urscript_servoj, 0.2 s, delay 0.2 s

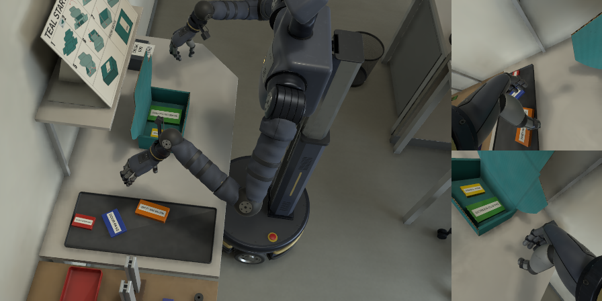R joints 12 46 -19 127 43 -86 20, 426 -238 162, -16 -6 -99, 93 34 -17, 30, tips 15 24 124, 21 69 125, 4 69 125, -13 70 122, -27 71 109. L joints 8 35 -15 116 12 -86 46, 496 306 127, -1 -1 -100, -93 -37 1, 83, tips 15 2 125, 21 -96 125, 4 -96 125, -13 -97 122, -28 -97 106. Torso joints 774. Base. Camera 261 1092 1531, -3 -55 -83, -99 -10 10
servoj([0.2033, 0.8035, -0.3387, 2.2078, 0.7429, -1.5027, 0.3452]) # right
rq_move(176) # right
set_thumb([0.015, 0.024, 0.124]) # right
set_index([0.021, 0.069, 0.125]) # right
set_middle([0.004, 0.069, 0.125]) # right
set_ring([-0.013, 0.070, 0.122]) # right
set_little([-0.027, 0.071, 0.109]) # right
servoj([0.1449, 0.6135, -0.2586, 2.0319, 0.2041, -1.4997, 0.8069]) # left
rq_move(34) # left
set_thumb([0.015, 0.002, 0.125]) # left
set_index([0.021, -0.096, 0.125]) # left
set_middle([0.004, -0.096, 0.125]) # left
set_ring([-0.013, -0.097, 0.122]) # left
set_little([-0.028, -0.097, 0.106]) # left
set_torso([0.774])
set_base([0.000, 0.000, 0.0000])

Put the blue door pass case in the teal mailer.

servoj([0.2041, 0.8039, -0.3387, 2.2080, 0.7435, -1.5038, 0.3451]) # right
set_middle([0.005, 0.068, 0.125]) # right
servoj([0.2507, 0.6666, -0.1531, 1.7522, 0.2715, -1.3897, 0.7555]) # left
rq_move(33) # left
set_base([0.000, 0.000, 0.0001])
